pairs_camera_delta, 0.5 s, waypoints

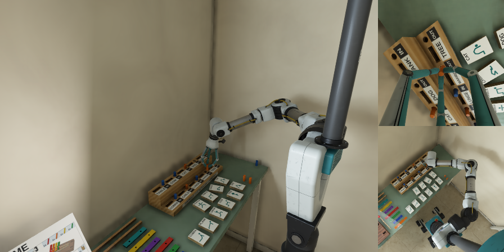R 119 250 1507, -16 88 45, -8 44 -89, 11, tips 0 -11 199, 11 6 199, -10 6 199. Base. Camera 847, 0 -94 -35

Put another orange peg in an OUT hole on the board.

position x=-11 y=+6 z=+3 rotation rx=+0.0 ry=+0.0 rz=+0.1 grip=-11 thumb thumb_x=+0 thumb_y=+10 thumb_z=-3 index index_x=-14 index_y=-7 index_z=-6 middle middle_x=+15 middle_y=-8 middle_z=-6 | base forward=+0 left=+0 turn_left=+0.0
